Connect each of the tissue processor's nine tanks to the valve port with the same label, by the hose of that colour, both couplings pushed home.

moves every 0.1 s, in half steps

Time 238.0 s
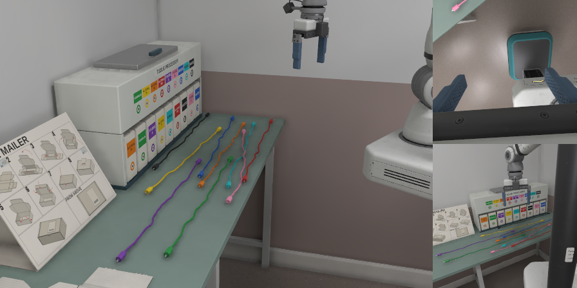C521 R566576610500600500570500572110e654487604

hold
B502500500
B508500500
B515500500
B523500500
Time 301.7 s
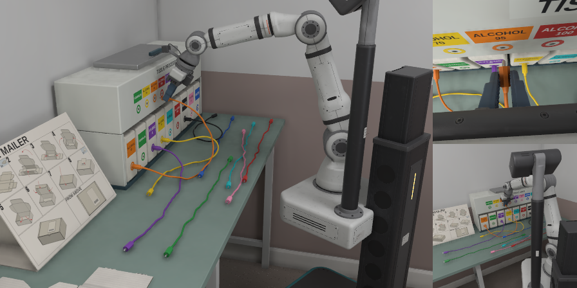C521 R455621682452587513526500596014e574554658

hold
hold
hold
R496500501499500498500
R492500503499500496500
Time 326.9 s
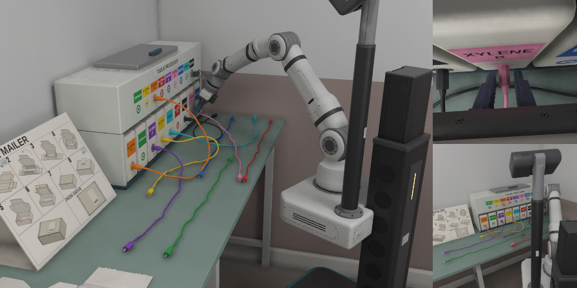C521 R477665781451586513526500597024e560577707

R512482498
R530472496500506500500
R549464496500516500500
R574466500500530500500
R593474507500544500500
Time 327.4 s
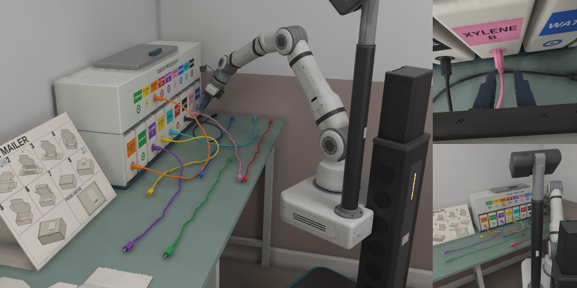C521 R484659780452586517533500594024e567570702

R606488513499554498500
R609498516499558498500
R609504518499558498500
R609504518499558498500
R610504520499558498500
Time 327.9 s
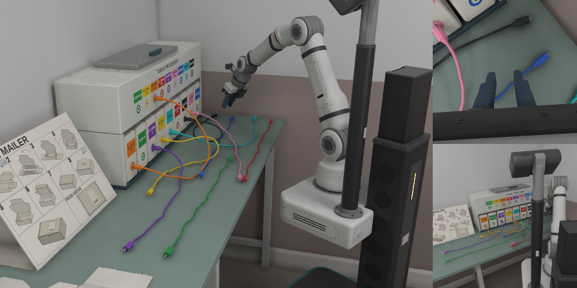C521 R514658784467586538576500565024e578561693

R610504520500558500500
R612506519500558500500
R612504519499558498500
R610506520499558498500
R610506520501558497500
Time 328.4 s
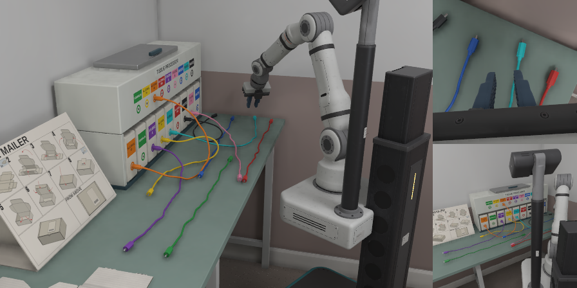C521 R542659789490587549598501520024e585558690

R605512518499556498500
R592520518499552498500
R567530518500542500500
R534538512500528500500
R510532505500516500500
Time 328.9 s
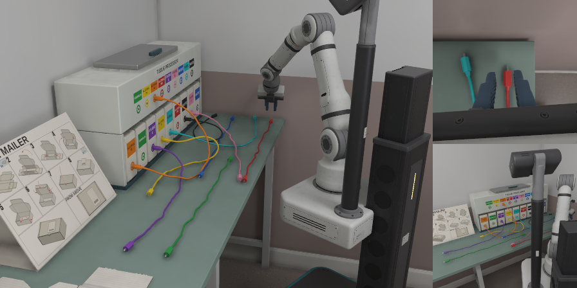C521 R562665792509587549598501480024e587559694

R501518502
hold
hold
hold
R499520496499502498500
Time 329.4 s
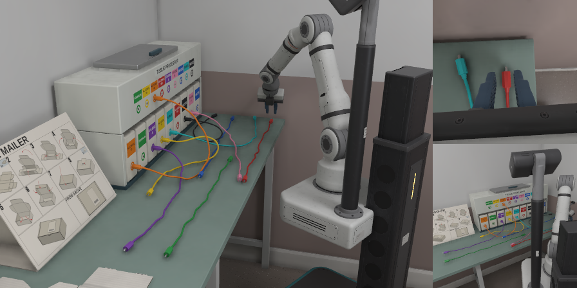C521 R562667793511587548597500478024e586560696

R500538494501506497500
R498548494
R499540496
R499530498501502502500
R500522500
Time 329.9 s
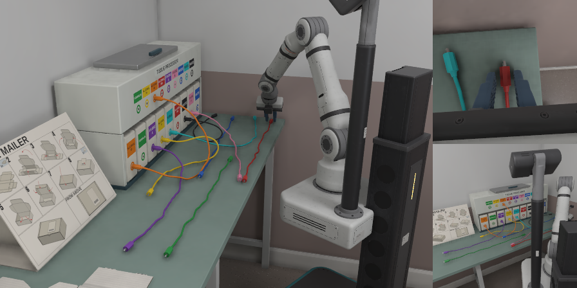C521 R562676792513586548597499475024e583563700

R502510499500500500500
hold
R500500500
hold
R500500500500500500476
hold
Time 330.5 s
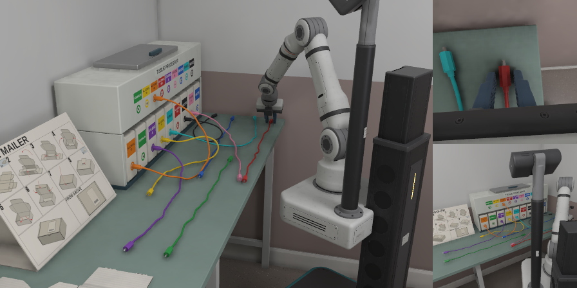C521 R562678791513586548597500475020e583563701

hold
hold
hold
hold
R500484500500498500500
R497466499500494500500
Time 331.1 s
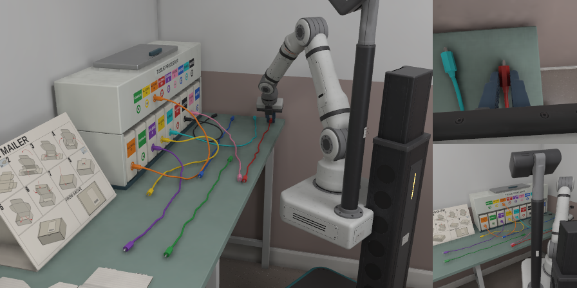C521 R562677792513587548597500475014e583563700

R491444492500486500500
R482430483500478500500
R462422468500470500500
R445420455500464500500
R431426445500460500500
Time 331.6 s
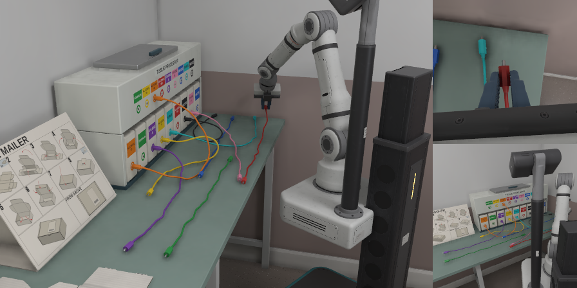C521 R553658785501586551600499499014e588556687

R427432440500458500500
R425440439498458501500
R422444438498458501500
R417452435500458500500
R413458434500458500500
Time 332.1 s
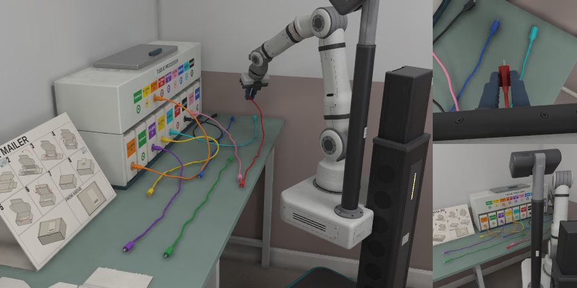C521 R532643768483586548593499536014e591551673

R410472433498458501500
R408484432498458501500
R406500433501458502500
R404514435501460502500
R408532438498460501500
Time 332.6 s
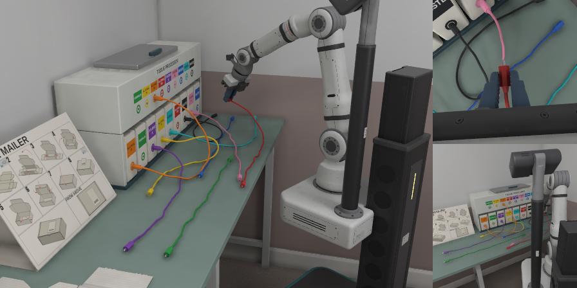C521 R509642752467586539575499566014e589551669

R409544442498458501500
R412552445500458500500
R411556450501458502500
R409558455501458502500
R409558463499460503500
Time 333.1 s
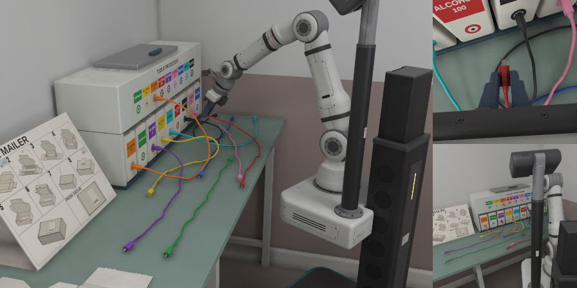C521 R486656738455586524545499589014e577555675

R414552476498464501500
R425544491500470500500
R442534503500480500500
R460522505501488502500
R479510505
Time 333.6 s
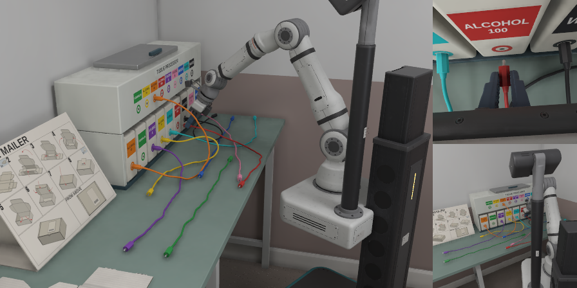C521 R471665737451586515528499596014e563563683

hold
hold
hold
hold
R496500501
R490502501
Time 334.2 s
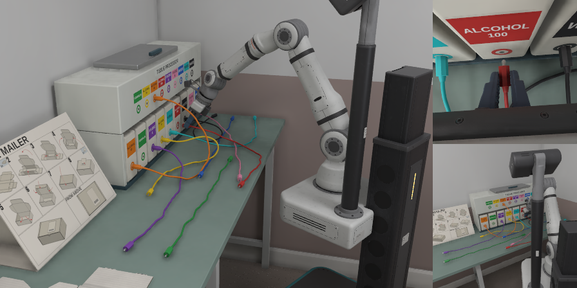C521 R469665737451586515527499596014e563563683

R485502501
R488500502
R489498504
R487498504
R484500503
